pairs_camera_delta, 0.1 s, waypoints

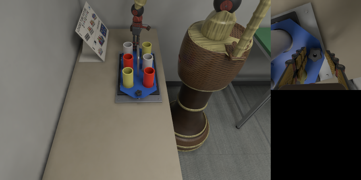R 13 -330 1334, 0 64 77, 24 -74 62, 54. Base. Camera 895, 1 -64 -77

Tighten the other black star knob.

position x=-2 y=+1 z=-1 rotation rx=+0.7 ry=-34.1 rz=-41.2 | base forward=+0 left=+0 turn_left=+0.0
